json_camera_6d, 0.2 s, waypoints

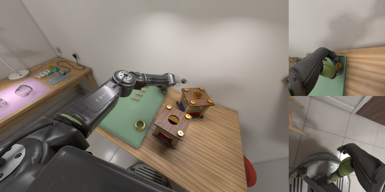R 268 847 554, -37 13 92, 52 85 9, 96, tips 15 -12 123, 21 106 124, 4 106 125, -13 107 122, -28 104 102. L 155 -38 781, 0 67 74, 9 74 -67, 20, tips 15 -28 125, 24 -63 125, 6 -63 126, -10 -40 66, -22 -39 60. Base. Head 19 48. Camera 1424, 0 -67 -74
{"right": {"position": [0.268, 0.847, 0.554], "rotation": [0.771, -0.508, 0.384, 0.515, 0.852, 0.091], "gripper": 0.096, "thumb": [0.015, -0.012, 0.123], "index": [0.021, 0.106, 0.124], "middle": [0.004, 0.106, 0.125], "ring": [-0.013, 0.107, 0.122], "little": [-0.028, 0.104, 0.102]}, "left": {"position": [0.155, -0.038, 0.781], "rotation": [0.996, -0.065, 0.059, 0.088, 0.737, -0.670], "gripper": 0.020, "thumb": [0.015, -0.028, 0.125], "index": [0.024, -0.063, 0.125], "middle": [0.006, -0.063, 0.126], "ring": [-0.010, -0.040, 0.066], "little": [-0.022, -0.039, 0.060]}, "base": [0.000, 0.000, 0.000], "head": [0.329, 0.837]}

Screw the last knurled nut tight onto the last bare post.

{"right": {"position": [0.268, 0.847, 0.554], "rotation": [0.771, -0.512, 0.380, 0.517, 0.850, 0.096], "gripper": 0.096, "thumb": [0.015, -0.012, 0.123], "index": [0.021, 0.106, 0.124], "middle": [0.004, 0.106, 0.125], "ring": [-0.013, 0.107, 0.122], "little": [-0.028, 0.104, 0.102]}, "left": {"position": [0.155, -0.038, 0.781], "rotation": [0.996, -0.066, 0.059, 0.089, 0.739, -0.668], "gripper": 0.002, "thumb": [0.017, -0.050, 0.117], "index": [0.022, -0.053, 0.122], "middle": [0.005, -0.052, 0.121], "ring": [-0.010, -0.040, 0.063], "little": [-0.021, -0.039, 0.057]}, "base": [0.000, 0.000, 0.001], "head": [0.320, 0.835]}
